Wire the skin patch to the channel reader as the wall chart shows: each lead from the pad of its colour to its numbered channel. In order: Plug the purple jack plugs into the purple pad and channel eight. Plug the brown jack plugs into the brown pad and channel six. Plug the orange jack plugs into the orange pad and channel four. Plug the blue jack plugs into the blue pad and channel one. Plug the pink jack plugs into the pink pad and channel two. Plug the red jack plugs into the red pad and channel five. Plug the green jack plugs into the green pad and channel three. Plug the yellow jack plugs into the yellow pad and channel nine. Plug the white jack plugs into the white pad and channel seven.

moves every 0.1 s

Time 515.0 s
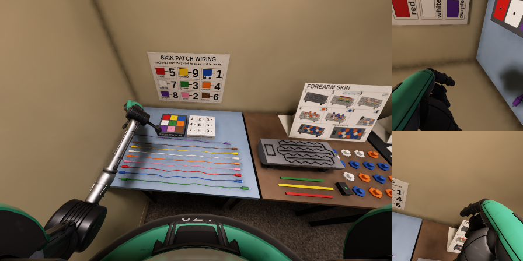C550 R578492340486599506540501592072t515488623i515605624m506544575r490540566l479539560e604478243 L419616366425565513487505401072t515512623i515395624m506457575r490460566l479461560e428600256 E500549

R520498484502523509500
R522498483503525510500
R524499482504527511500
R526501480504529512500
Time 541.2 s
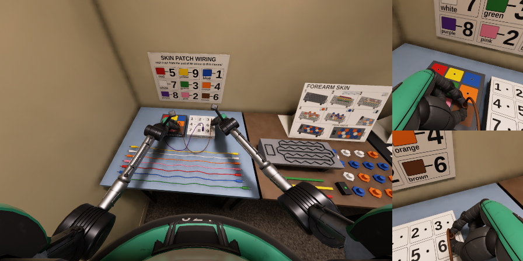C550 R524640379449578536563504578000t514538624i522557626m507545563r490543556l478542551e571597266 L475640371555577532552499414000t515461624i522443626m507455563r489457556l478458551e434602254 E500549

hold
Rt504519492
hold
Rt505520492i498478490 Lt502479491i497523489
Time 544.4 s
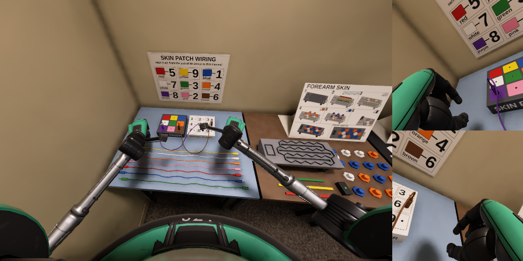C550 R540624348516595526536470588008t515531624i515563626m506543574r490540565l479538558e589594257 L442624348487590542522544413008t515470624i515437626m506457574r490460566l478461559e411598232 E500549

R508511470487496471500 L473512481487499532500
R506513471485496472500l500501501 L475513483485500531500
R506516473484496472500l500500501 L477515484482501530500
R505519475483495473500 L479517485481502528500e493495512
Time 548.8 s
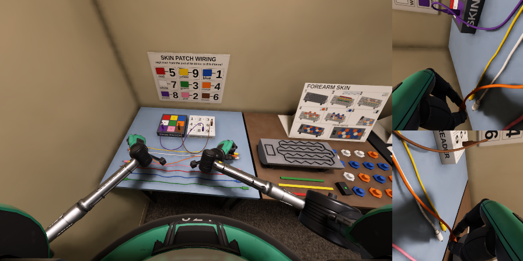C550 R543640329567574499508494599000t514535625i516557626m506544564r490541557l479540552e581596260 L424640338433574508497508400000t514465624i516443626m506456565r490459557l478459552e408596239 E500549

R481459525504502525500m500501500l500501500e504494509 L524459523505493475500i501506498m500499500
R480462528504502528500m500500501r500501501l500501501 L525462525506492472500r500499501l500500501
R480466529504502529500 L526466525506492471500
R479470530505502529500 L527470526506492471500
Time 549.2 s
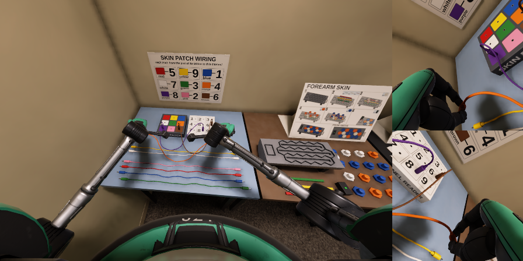C550 R533625340533594502514493599000t514536624i516558626m506544565r490542558l478541553e582594263 L436625348467594509513515402001t514464624i516442626m506455565r490458558l478459553e414598245 E500549

R479473531505502530500m500500501 L527473527506492471500
R479477532505503530500t501509498i502491497 L527477527506492470500
R479481532505503530500t501510497i502489496m500501499r500501499l500500499 L527480527506492470500i501508498
R479484532505503530500t501512497i502488496m500501498r500501498e492501503 L527483526507492470500
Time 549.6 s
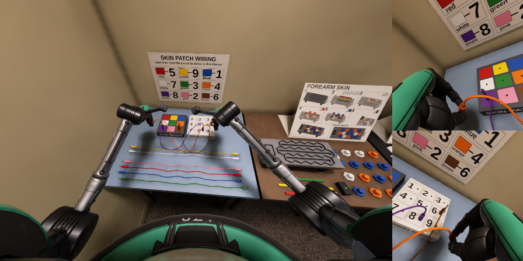C550 R522616354490599507521495598000t514536625i516557626m506545565r490543558l478541552e578595265 L449616360508598516531513406001t514464624i516442626m506455565r490458558l478459553e424600253 E500549

R479487532505502530500t502513496i502487496 L527486526507491470500
R479491533506502531500t502515495i502486495l500500499 L527489526506491470500t502491498i502509497e516500511
R478496534505503530500m500500499 L528494526506492471500t502489497i502510496m500500499r500500499l500500499e508498511
R473503537504503526500 L533501529506493474500t502488497i502512496m500500498r500499498e503496514
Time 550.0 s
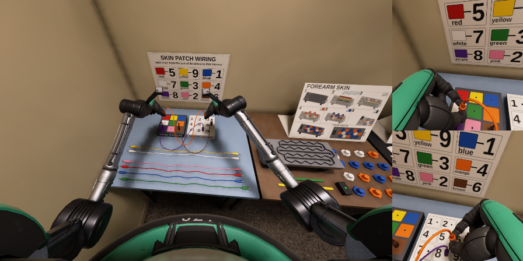C550 R511612369450585514526499597000t513536625i516557626m506545563r490543556l478541551e573596267 L462612371545585527546504411000t514464625i516443626m506455565r490458558l478459552e431600258 E500549

R469512538504502521500t503513496e483494516 L537510531505494479500t502486496i502512496l500499499e504494517
R471528532503501512500e490489519 L533526527503496488500t502485495i502514495e502492517
R479541524e495487519 L527540520t502486495e502493514
R489545512e497491513 L515544510l501500499e497495509
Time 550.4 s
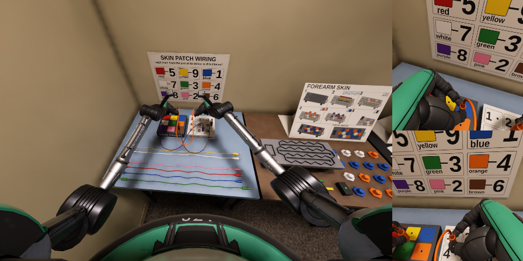C550 R500624381438577517527501596000t514536625i516557626m506545563r490543556l478541551e567592274 L476624382556576532550499413000t514463624i516443626m506455563r490457557l478458551e433597264 E500549

R497540504e497497504 L505539503r499500499e496498503
R500530499e496501499 L500529499e498500499
R500520498 L499520498
R500510499500501500500t502512496i502489496 L500510499t503488496i502512495m500500499
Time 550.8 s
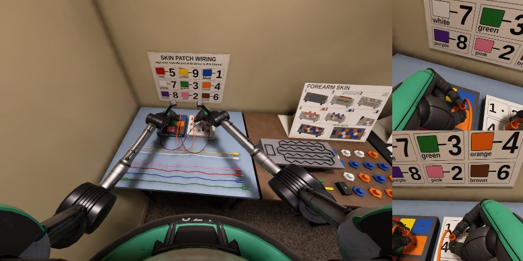C550 R499635381438577517527500596000t514536625i516557626m506545563r490543556l478541551e566591276 L477635382556576532550500413000t514463624i516443626m506455563r490457556l478458551e433597266 E500549

R500504500t502508497i501493497 L500504500t502492498i501508497
Rt502507498i501494498m500500501 Lt502493498i501507498m500500501r500500501l500500501
Rm500499502r500499501l501500501 Lm500500502r500501502l500501502
Rr500499502
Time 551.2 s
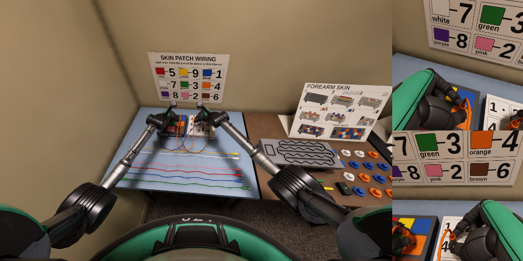C550 R499635381438577518527500596000t514536624i516558626m506544564r490542557l478541552e565591275 L477635382556576532550500413000t514464625i516442626m506455564r490458557l478459552e433597265 E500549

Rt502509497i501491497l501500502 Lt502491497i501509497m500500502
R500501501498500500500t502510497i502489497r499500500l501500500 L500501500498499500500t502490497i501511496m501500500
R501502502496500501500t502511497i502489496m500501499r499501499l500500499 L499504501495499499500t502489497m500500499r500499499l501499499
R501503501m500501498r500501498 L500505502m500500498r500499498
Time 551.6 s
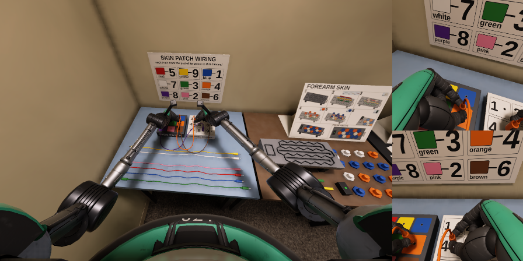C550 R500636382438577515527504596000t514536625i517557626m506545564r490542557l478541552e565591276 L476636383556577530551496414000t514464625i516443626m507455564r490458557l478459552e433597266 E500549

R501505500 L500505501l500499499
R500505500i501489496 L500504500
R500504500 L500504499
R500503500 L500504499
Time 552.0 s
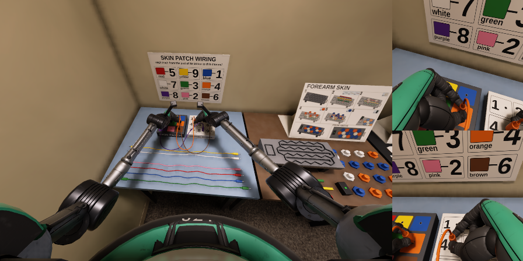C550 R500638382438577515527504596000t514536625i516557626m506545563r490543556l478541551e564591277 L477638383556577529551496414000t514464625i516443626m507455563r490457556l478458551e434596267 E500549

R501504500 L500504500
R501505500t502513496i502487496 L500504500
R500506500t503515495i503485495 L500505500t502488496i502511496
R500506500t503518494i503483494 L500506500t502485495i502513495
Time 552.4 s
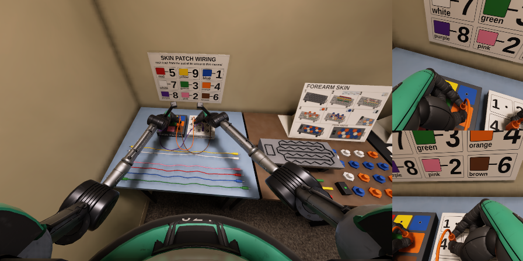C550 R499639382438577515528503596000t514536625i517556626m506545563r490543556l478541551e564591277 L477639383556577530551496414000t514464625i516443626m507455563r490457556l478458551e434596267 E500549

R500507500t503520493i503481492 L499507500t502483494i503515494
Rt503522492i503479491l500501499 Lt502481493i503517493
Rt503523491i504478490 Lt502479492i503519492
R500501501 L500500501t503478491i504521491
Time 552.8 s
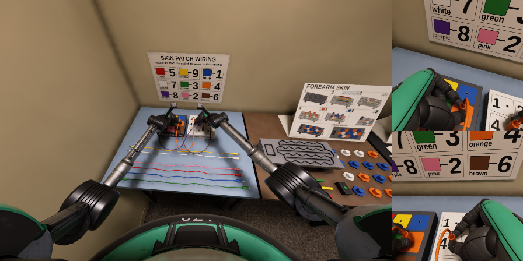C550 R500639382438577515528503596000t514536625i517556626m506545563r490543556l478542551e564591277 L476640383556577530551496414000t514463624i516443625m507455563r490457556l478458551e434596268 E500549

Li504521491
L500501501
R500501500
hold
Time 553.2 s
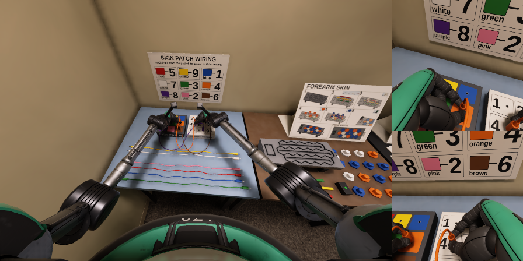C550 R500639382438577515528503596000t514536625i517556626m506545563r490543556l478542551e564591277 L476639383556578529551496414000t514463624i516443625m507455563r490457556l478458551e434596267 E500549

hold
hold
R501502500 L500503500
R501504501t504524490i503477489 L500505500t503477490i504522490
R501508501499499501500 L500507500
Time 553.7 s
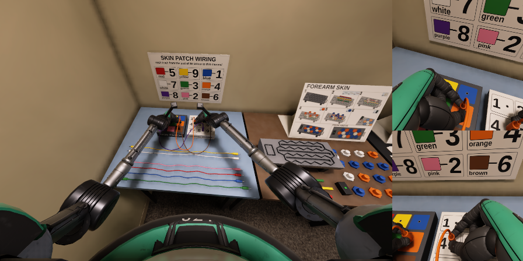C550 R500639382438577515528503596000t514536624i517556626m506545563r490543556l478542551e564591277 L476640383556577530551496414000t514463624i516443625m507455563r490457556l478458551e434596267 E500549

R501511500499499502500 L499510500t503477491e496498502
R501513500 L499513501e494497503
R501515500 L498514501e495498503
R501515500 L499514501e498499501
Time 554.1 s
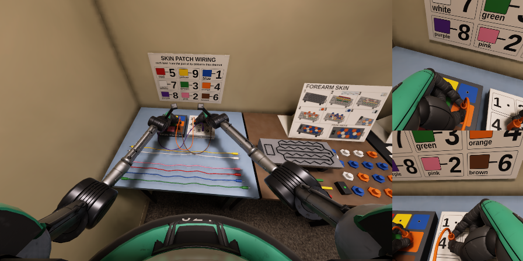C550 R500640383437576515527503596000t515536624i517556626m506545563r490543556l478542551e563590279 L476641384556577530551497414000t515463624i517443625m506455563r490457556l478458551e433596269 E500549

R501515500 L499512501
R500513500
hold
hold
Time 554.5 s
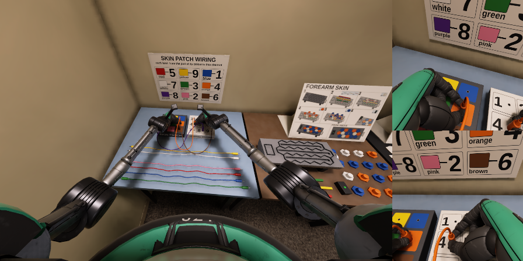C550 R500641383438577516527503596000t515536624i517556626m506545563r490543556l478542551e563590278 L476642384556577530551497414000t515463624i517443625m506455563r490457556l478458551e432595270 E500549

hold
R501508500t502522492i503480491m500500501l500499501 L499507501t502480492i503520491
R501504500t501511496i501490496m500501503r500500503l500500503 L499504501t501490496i501510496m500499503r500500503l500501501
R500502500t500499499i499502499m500499506r500497505l501498504 L499502501t501502499i500498499m500503506r500503505l501501504
R500500500t499494500i497506500m500497509r500498505l501498505 L499500500t500506500i499494500m500501506r500502505l501502505
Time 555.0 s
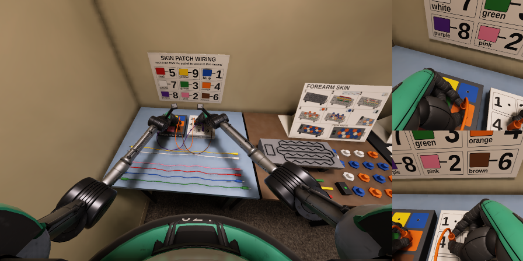C550 R500641382438577515527504596002t515535624i517558625m506544568r490541560l478541554e563591277 L476641383556578529551496414001t515465624i516442625m507457568r490459560l478459554e432595268 E500549

R502499500t500494500i498507500m500498508l500498504 L498499499i499493500l501501504
R505497499r500500502l500499503 L496497498t500505501m500500502r500500502l500501503
R507492497i499502500r500500502l500499504 L493491496t500502500i499498500m500500502r500500502l500500502
R510485495t501500500r500500502l501500504 L491482494m500500502r500500502l500500502
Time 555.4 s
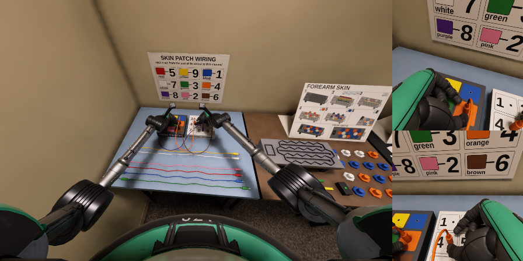C550 R502638381437576514527504596009t515530624i515564626m507543574r490541563l478539559e565591276 L474639381556578529551496414009t515470624i515436625m507457571r490460563l478460558e430596267 E500549

R516474487t500501500i500499500r500500502l501500505 L483473486t500499500i500501500m500500502r500500502
R523469476r500500502 L475469476501501500500m500500502r500500502
R528471463 L470472467508502506500m500500502r500500502l501500501
R530477453502499498500l500500499 L469479463516503512500
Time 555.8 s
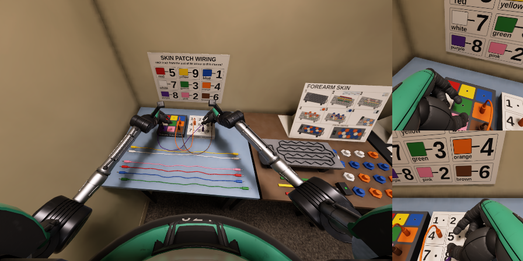C550 R512627370437576515527504596007t515531624i515563626m507543574r490541566l479539563e578593267 L463627371552578535550505413008t515469624i515437625m507457573r490460566l479460559e419597257 E500549

R528485450508499492500l500500498e541504457 L472487462520503518500l501501501
R524491452513499485500 L475491463521502522500
R521496454514500479500l500500498 L475496462518501525500
R519499456514501475500 L474499461514498527500e499502449
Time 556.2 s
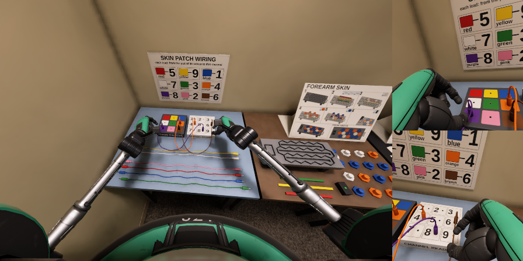C550 R523624350456585529526481595007t515531624i515563626m507543574r490541566l479539560e592595249 L451624356527579555540543419008t515469624i515437625m507457574r490460566l479461560e412599235 E500549

R517502457511503473500 L474502461508496529500
R516504458506505472500 L474504462503495530500
R515505460502506471500 L475506464497494530500
R514507462498506471500 L476508466493494529500
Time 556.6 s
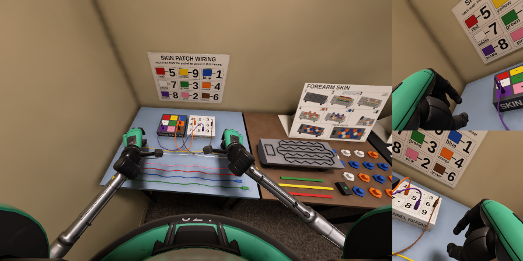C550 R531625336490592538521465591007t515531624i515563626m507543574r490541566l479539560e594596237 L440625342493581558526558422008t515469624i515437625m507457574r490460566l479461560e412597219 E500549

R513509464495505471500 L477509469488495529500
R512511466492505470500e491505500 L479510471484496529500
R512512469489505470500 L481511474481497527500
R511513472486504471500 L482512476479498526500
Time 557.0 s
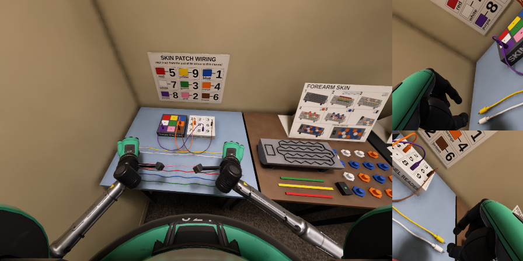C550 R539630319536590526512468594007t515531624i515563626m507543574r490541566l479539560e591598235 L429629328454581537507545411008t515469624i515437625m507457574r490460566l479461560e408594215 E500549

R509514473484503472500 L484512478478500525500
R509515475484502472500 L485514479477501524500
R509517476484500474500 L483517479477502521500e492496508
R509520476484499478500e483507492 L483520477479503518500
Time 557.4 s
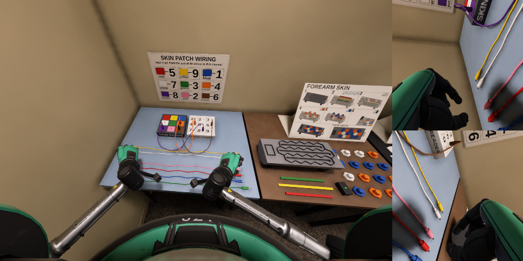C550 R544636308568573507504487599007t515531624i515563626m507543574r490541566l479539560e585601237 L421635318429569514494514401008t515469624i515437625m507457574r490460566l479461560e405593218 E500549

R508523478488500485500e484507478 L483524478487502511500
R507525480493500491500e490505477 L485527480494501505500
R506521487 L491522487
R503516493 L496516494
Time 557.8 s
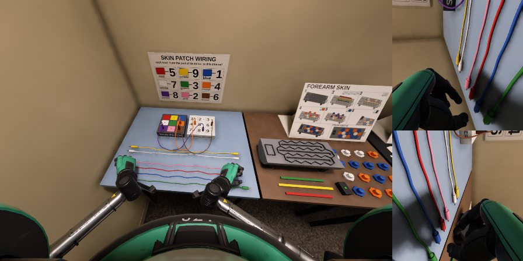C550 R547645301576565501503495600007t515531624i515563626m507543574r490541566l479539560e580603229 L416645311424565510492505400008t515469624i515437625m507457574r490460566l479461560e403590216 E500549

R501509498 L499508499
hold
L500501500
hold
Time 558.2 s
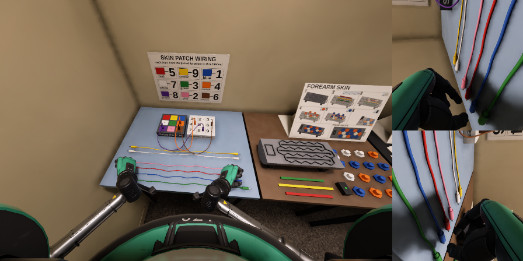C550 R547647300576565501503495600007t515531624i515563626m507543574r490541566l479539560e580603228 L415646310424565509492505400008t515469624i515437625m507457574r490460566l479461560e403591215 E500549

hold
hold
R500505501500502499500 L501504500500499500500
R500510501500504499500 L501509499
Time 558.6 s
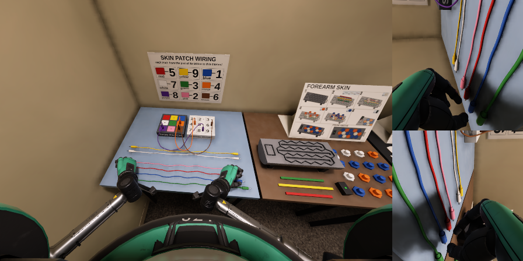C550 R547648301576565499505495600007t515531624i515563626m507543574r490541566l479539560e580603229 L416648310424565509493505400008t515469624i515437625m507457574r490460566l479461560e403591215 E500549

R500512500 L501512499
R500512500 L500512500
R500510500 L500510500
R500506500 L500506500
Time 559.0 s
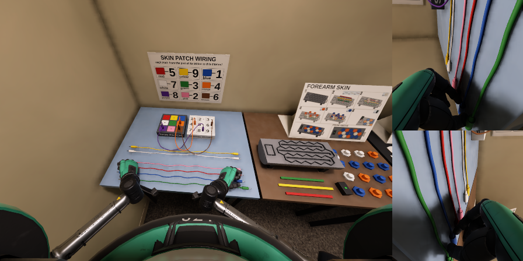C550 R547652301576565498507495600007t514531624i515563626m507543574r490541566l479539560e577604229 L416652310424565509493505400007t514469624i515437625m507457574r490460566l479461560e405592216 E500549

R500503500 L500503500
Rt502499500 Lt502500500
Lt503501500
hold
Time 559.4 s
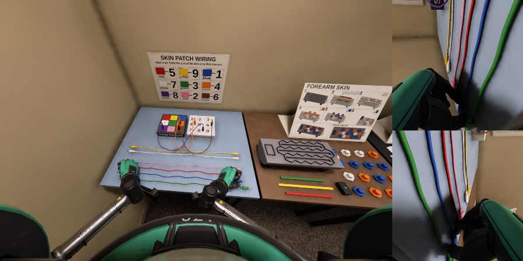C550 R547653301576565498507495600007t513531624i515563625m507543574r490541566l479539560e577604229 L416652310424565509493505400007t513469624i515437625m507457574r490460566l479461560e405593216 E500549

Rt503502501i501497500 Lt503498500i500501500
Rt502504501i500495500 Lt502496500i500503500
Ri501495500
Rt502507500i501493500 Lt502495500i500504500
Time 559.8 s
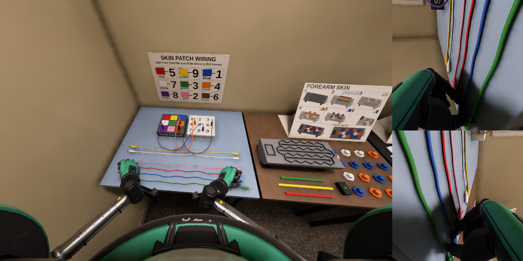C550 R547652301576565498507495600004t513533625i515561626m507543574r490541566l479539560e577604229 L416652310424565509493505400005t513467624i515438625m507457574r490460566l479461560e405593216 E500549

Rt502507499i501492499 Lt502496500i500505500
Rt502507499i501491499 Lt502496500i501505500
Ri501492498 Lt502495500i501506500
Rt502510497i502488496m500500498r500500498l500500498 Lt502499500i501504499
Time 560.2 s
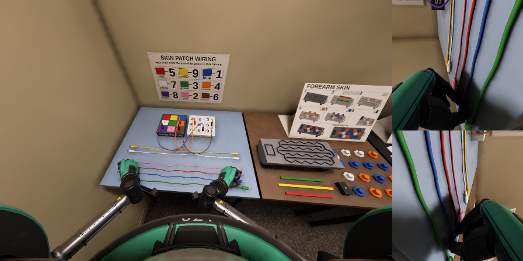C550 R547652301576565499506495600000t513536625i515558627m507543574r490541566l479539560e577604229 L416652310424565509493506400000t513464625i515440627m507457574r490460566l479461560e405593216 E500549

Rt503514495i503484494m500500497r500500497l501500497 Lt502495498i501508497r500500499l500500499
Rt503515495i503483494m500500497 Lt502490496i502512495m500500497r500500497l500500497
Rt503514495m500500497r500500497l501501497 Lt503487496i503515495
Rm500500497r500500497 Lm500500497r500500497l501500497
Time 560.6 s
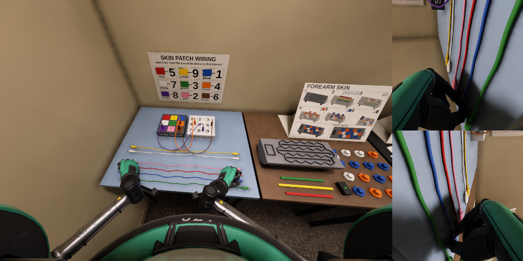C550 R547652301576565499506495600000t514537625i516558627m507543570r490540562l479539556e577604229 L416652310424565509493506400000t514463624i516441626m507457571r490460563l479461557e405593216 E500549

R501503499m500500497l500500498 Lm500500497r500500497l501499497
Rm500500497r500500497l500500498 Lt502489496i502514495m500500497
R500501500 L500501500m500500497r500500497l500500498
R498494503t502513496m500500497r500501497l500501498 L503494503m500500497l500500498
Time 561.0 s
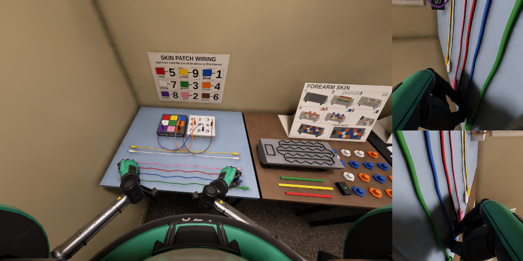C550 R547652301576565498506495600000t514537624i516558627m507543567r490540559l479540553e577604229 L416652310424565509493505400000t514463624i516442626m507456568r490460560l479460554e405592216 E500549

R495485509500501501500 L507484508m500500497r500499497l500500498
R490472518502502504500t502512496i503486495m500500497l500501498 L513472517500499496500t502490497i502511496m500500497l500499498
R486464526503503509500t502508497i502490496m500501498r499501499 L519464524501498490500t501494498i501507498m500500497r500499498
R483460534506505516500t502507498i501492497m500501499l500501500 L523460531502497483500t501495498i501505498m500499499r500499499l500499499e508508521
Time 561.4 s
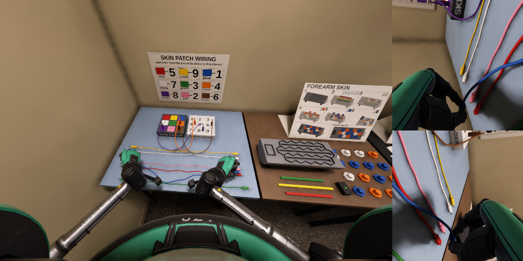C550 R542640310570572498510492599000t514535625i517557626m507544564r490542557l478541551e574605233 L422640318431572508495507400000t514464624i516442626m507456564r490459557l479460552e407595219 E500549

R482461538508506522500m500501501r500501501 L524461535502496477500r500499500l500499500
R482464540509507525500m500500502l500500501 L524463538503495474500m500500502l500500501
R482467541510507525500t501509498 L525467539503495472500t501494499r500500501
R482471542510507526500e481500520 L525470539503495472500
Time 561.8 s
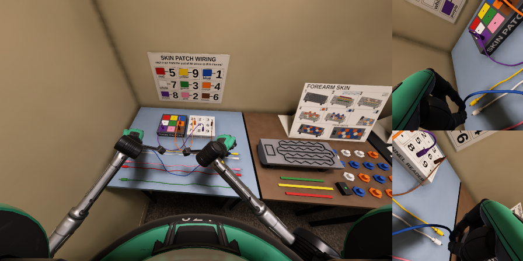C550 R533627327540591503525486596001t514535625i516557626m507544565r490542558l478541552e566606240 L434626334462592507506510401000t514464624i516442625m507456566r490458558l478459553e414599231 E500549

R483475542510508526500l501500501e488497525 L525473540503495472500i501506498
R483478543510508526500t502511497i501491497l501500500e499494531 L525477541504495472500t501492498i501508498
R483479544511508526500t502512496i501489496m500500499r499500499e508490534 L525480542504495472500t501491497i501509497m500499499r499499499l500499499
R484482544511508527500t502513496i502488496m500500498l500500499e512488533 L525483542504495471500t501489497i501510497m500499498
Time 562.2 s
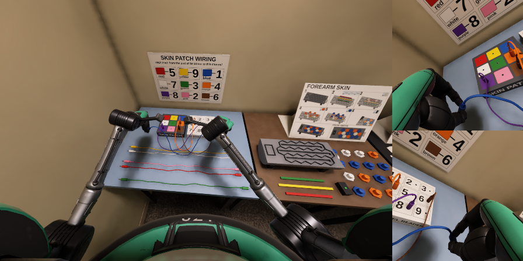C550 R524618346504599514541485590000t514536625i516557626m507544565r490542558l479541552e564603253 L446618352501599510517510402000t514464624i516442625m507455565r490458558l478459552e424602246 E500549

R484485543511508527500t502514495i502487495m500501498r500501498l500501499e514487530 L525485542504495471500t502488496i502511496r500499498
R484488543510508527500t502515495i502485495e509489524 L524488541504494471500t502487496i502513496m500500498e515495529
R483490543510508528500i502485495e505490520 L524490542504494471500l501500499e507492527
R482494544511508528500m500500499l500500499e503490518 L524495542504494471500e502490526
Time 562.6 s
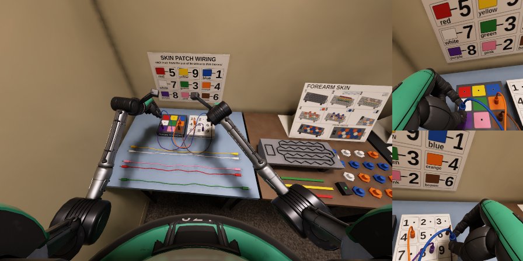C550 R515612364469590529556493582000t514536625i516557626m507545563r490543556l478542551e567598264 L458612370540590516528505404000t514464624i516443626m507455563r490457556l478458551e431600259 E500549

R481499546511507526500e503488521 L526500543503495473500e501488526
R477505549508505519500e500479532 L531506546502496481500e503484531
R474512551505504512500e492472541 L535513547502497489500e503478536
R477526545e480476533 L530528539502498495500e504479531
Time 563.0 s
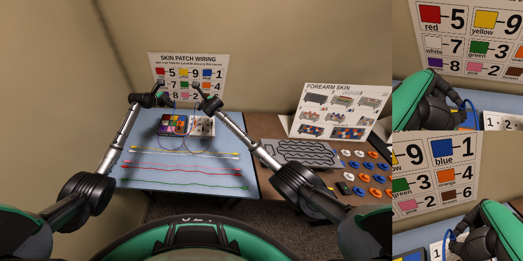C550 R504615386450577540563500578000t514536625i516557626m507545563r490543556l478542551e566590277 L473615389561577520532499405000t514464624i516443626m507455563r490457556l479458551e432593272 E500549

R483540533e473486520 L520541528e505483523
R489543517e477495508 L511544514e505490514
R496539505e484500501 L503539504e501494508
R500530500e490501498 L499530499e500497503
